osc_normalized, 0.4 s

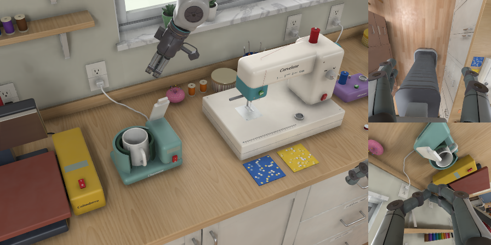R 543 -756 332, 39 -30 -87, 61 79 0, 0, tips 0 -6 140, 12 4 143, -12 4 143. L 410 -67 450, 0 0 -100, 0 -100 0, 126, tips 0 75 145, 12 -74 147, -12 -74 147. Camera 837 142 958, -30 -69 -66, -91 41 -2

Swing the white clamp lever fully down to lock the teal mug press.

[0.008, -0.014, -0.010, 0.001, 0.000, -0.008, 0.80, 0.000, -0.122, 0.072, 0.000, 0.115, 0.052, 0.000, 0.115, 0.052, 0.000, 0.002, 0.004, 0.000, 0.000, 0.000, -1.00, 0.000, 0.000, 0.000, 0.000, 0.000, 0.000, 0.000, 0.000, 0.000]
